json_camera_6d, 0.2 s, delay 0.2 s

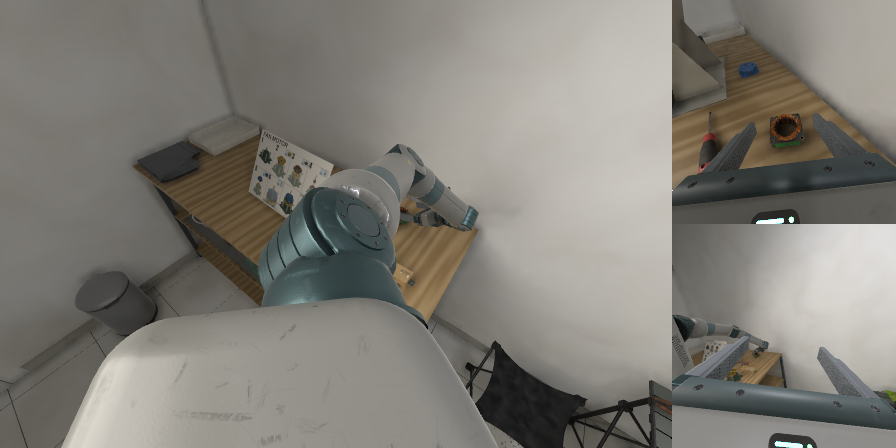R 423 395 -83, 24 -65 72, 93 36 2, 128. L 293 -57 1055, -43 -15 89, 86 -37 35, 105. Base. Head 83 46. Camera 1651, 0 -69 -72
{"right": {"position": [0.423, 0.395, -0.083], "rotation": [0.275, -0.668, -0.692, 0.932, 0.362, 0.021], "gripper": 0.128}, "left": {"position": [0.293, -0.057, 1.055], "rotation": [-0.277, -0.917, -0.286, 0.860, -0.370, 0.352], "gripper": 0.105}, "base": [0.000, 0.000, 0.000], "head": [1.450, 0.805]}

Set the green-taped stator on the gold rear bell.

{"right": {"position": [0.423, 0.395, -0.082], "rotation": [0.274, -0.667, -0.693, 0.932, 0.361, 0.021], "gripper": 0.128}, "left": {"position": [0.279, -0.043, 1.104], "rotation": [-0.277, -0.917, -0.286, 0.860, -0.369, 0.352], "gripper": 0.105}, "base": [0.000, 0.000, 0.000], "head": [1.450, 0.805]}
